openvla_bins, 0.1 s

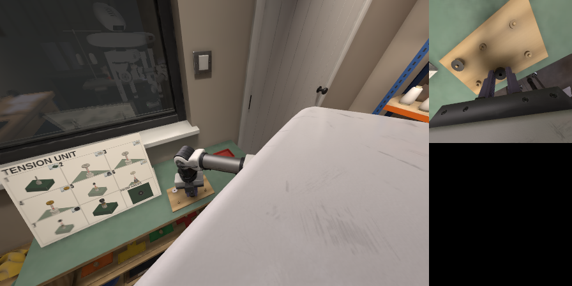R -101 226 641, 0 78 62, 99 -8 10, 24. Base. Camera 609, 0 -78 -62

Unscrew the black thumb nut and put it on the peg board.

128 128 128 128 128 128 87 128 128 128
